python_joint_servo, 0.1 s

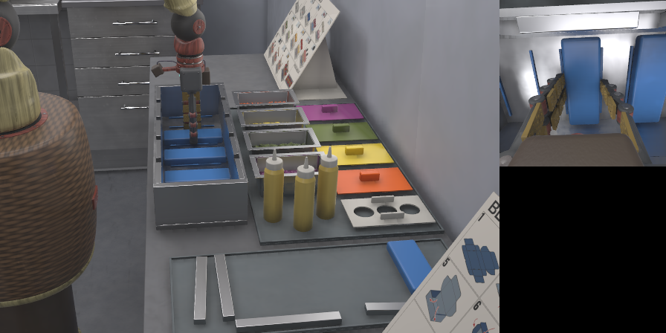R joints -39 22 38 100 -1 20 37, 411 306 39, 1 0 -100, 4 -100 0, 56. Torso joints 355. Base. Camera 424 -1225 749, 8 88 -47, 100 -8 1
arm.servo_j([-0.680, 0.375, 0.664, 1.741, -0.015, 0.351, 0.652])
arm.gripper.move(0.056)
torso.move(0.355)
base.move(0.000, 0.000, 0.000)

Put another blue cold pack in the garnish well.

arm.servo_j([-0.679, 0.375, 0.664, 1.742, -0.011, 0.351, 0.647])
arm.gripper.move(0.066)
